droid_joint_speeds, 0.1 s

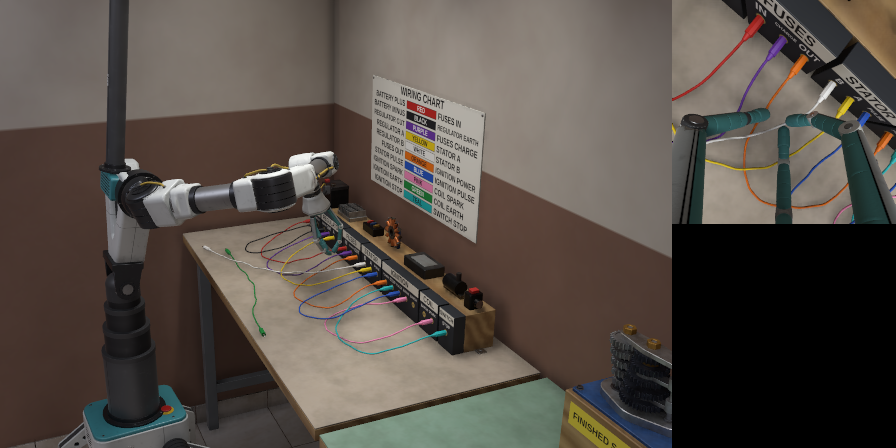R joints 120 53 -111 104 -91 74 -44, 599 -219 100, 30 -1 -95, 7 -100 3, 16, tips 0 -26 199, 8 5 199, -8 4 199. Torso joints 264. Base. Camera -430 -2183 997, 44 83 -34, 88 -47 0

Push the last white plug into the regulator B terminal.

[-0.10, -0.12, 0.17, 0.38, 0.08, -0.17, -0.51, 0.90, 0.000, 0.000, 0.000, 0.000, 0.000, 0.000, 0.000, 0.000, 0.000, 0.000, 0.000, 0.000, 0.00]
